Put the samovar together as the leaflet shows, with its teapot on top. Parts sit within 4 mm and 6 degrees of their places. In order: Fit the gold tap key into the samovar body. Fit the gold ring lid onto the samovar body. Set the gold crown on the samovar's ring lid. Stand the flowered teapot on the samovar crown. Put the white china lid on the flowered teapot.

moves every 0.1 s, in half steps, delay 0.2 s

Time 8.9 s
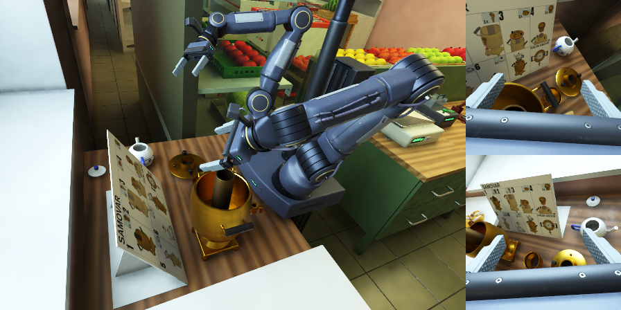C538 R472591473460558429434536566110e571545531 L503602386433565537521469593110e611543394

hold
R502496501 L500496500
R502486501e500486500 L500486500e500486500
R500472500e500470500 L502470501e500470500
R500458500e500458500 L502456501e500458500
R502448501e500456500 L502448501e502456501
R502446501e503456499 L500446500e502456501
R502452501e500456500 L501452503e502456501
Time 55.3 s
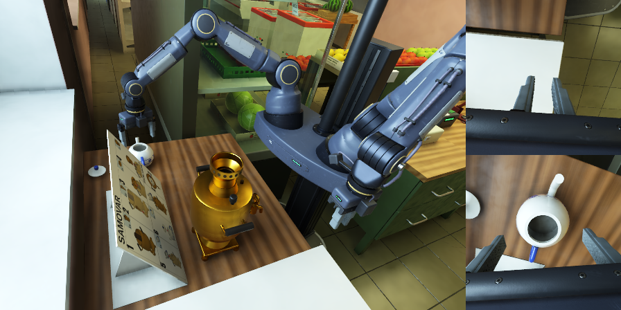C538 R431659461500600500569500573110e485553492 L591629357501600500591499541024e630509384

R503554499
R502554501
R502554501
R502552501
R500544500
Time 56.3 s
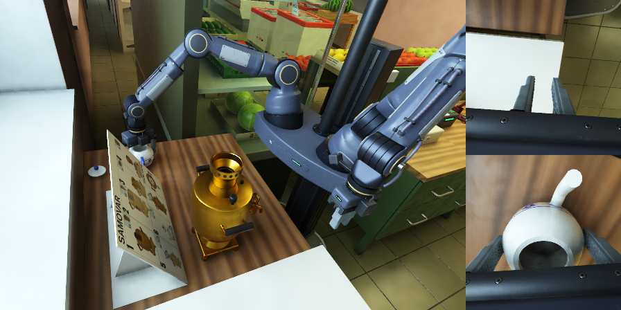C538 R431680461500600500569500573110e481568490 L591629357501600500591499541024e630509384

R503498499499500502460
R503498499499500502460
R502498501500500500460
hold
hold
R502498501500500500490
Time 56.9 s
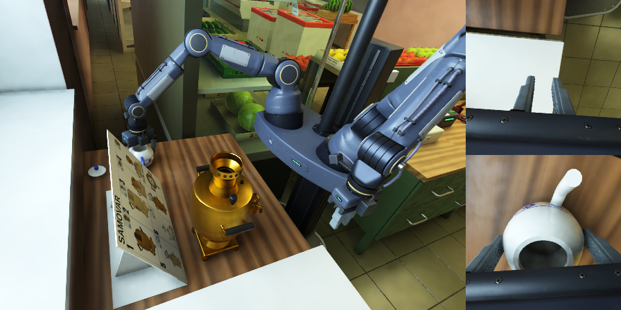C538 R431680461500600500569500573103e481568490 L591629357501600500591499541024e630509384

R503486499500502500490
R503464499500502500490
R501432498500506500500
R501404498500512500500
R506396499500522500500
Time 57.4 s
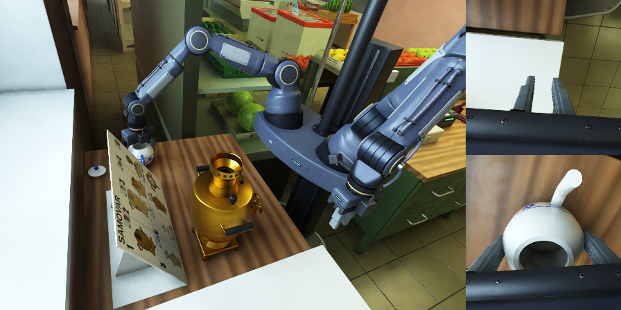C538 R431674461500600500570500571103e482563490 L590629357501600500591499541024e631509384

R507400497500532500500
R508408496500538500500
R509416494500540500500
R510420492500540500500
R510422492500540500500
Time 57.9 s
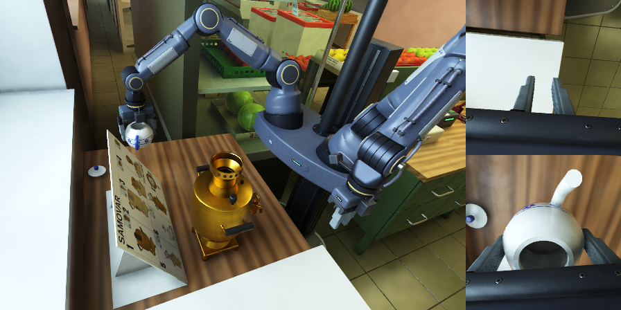C538 R432649460500600500587500549103e489546491 L591629357501600500591499541024e630509384

R510420492500540500500
R515420488500540500500
R516422487500540500500
R517424485498540499500
R517424485498540499500
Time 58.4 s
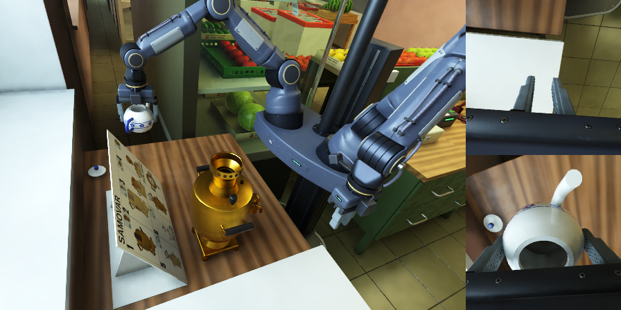C538 R435630457500600500599500515103e497534490 L591629357501600500591499541024e630509384

R521424483500540500500
R523426479500540500500
R526428479500540500500
R527430477500540500500
R529430474500540500500
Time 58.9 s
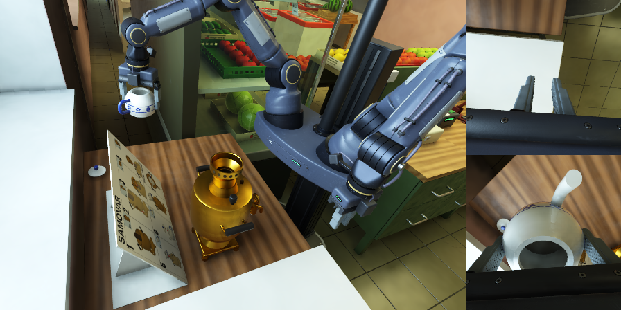C538 R440611452500600499598500478103e505526489 L591629357501600500591499541024e630509384

R530434472500538500500
R533436469500540500500
R535440466500540500500
R539442463498540499500
R542446463498538499500
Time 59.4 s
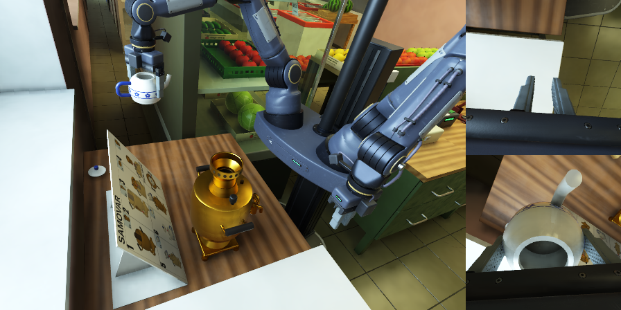C538 R448594444500600500583500445103e512519487 L591629357501600500591499541024e630509384

R544450459500540500500
R546452456500540500500
R547456454500540500500
R549462456500540500500
R552468451500540500500
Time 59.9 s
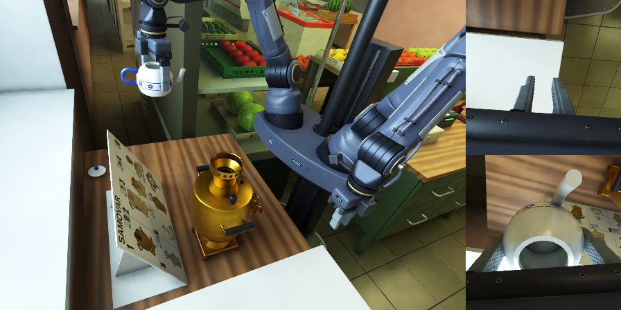C538 R459582433500600500559500419103e519515483 L591629357501600500591499541024e630509384

R553472449498540499500
R553478449498540499500
R556484448500540500500
R557490447500540500500
R554494447500540500500
